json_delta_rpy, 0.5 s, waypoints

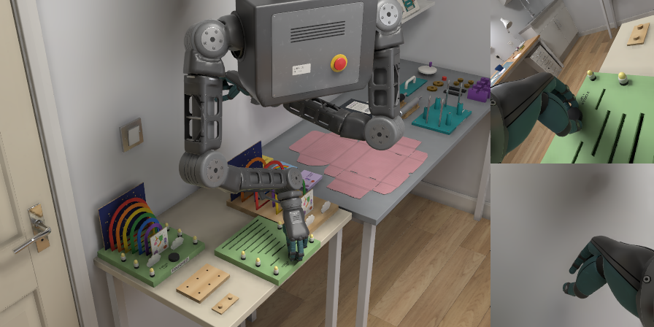R 378 131 404, 51 60 -61, 61 24 75, 11, tips 15 29 124, 15 65 126, 6 44 74, -10 40 66. L -56 46 38, 0 0 -100, 100 -10 0, 25, tips 15 -27 124, 24 -65 125, 6 -68 125, -10 -43 56. Base. Camera -1454 685 1244, 82 -29 -50, -35 -94 -3

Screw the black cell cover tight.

{"right": {"position": {"x": -0.7, "y": -0.2, "z": -0.5}, "rotation": {"roll": 0.0, "pitch": 0.1, "yaw": 0.0}, "grip": 0.12, "thumb": {"thumb_x": -0.1, "thumb_y": 0.1, "thumb_z": 0.0}, "index": {"index_x": -0.1, "index_y": -0.2, "index_z": -0.1}, "middle": {"middle_x": -0.1, "middle_y": 0.1, "middle_z": 0.2}, "ring": {"ring_x": 0.0, "ring_y": 0.3, "ring_z": -0.8}}, "left": {"position": {"x": -2.4, "y": -1.0, "z": -1.1}, "rotation": {"roll": 0.3, "pitch": 0.3, "yaw": -22.4}, "grip": 0.10, "thumb": {"thumb_x": 1.5, "thumb_y": -26.8, "thumb_z": -9.1}, "index": {"index_x": -2.0, "index_y": 11.3, "index_z": -3.3}, "middle": {"middle_x": -0.1, "middle_y": 10.9, "middle_z": -4.2}, "ring": {"ring_x": 0.0, "ring_y": 0.7, "ring_z": 0.6}}, "base": {"forward": 0.0, "left": 0.1, "turn_left": 0.0}}
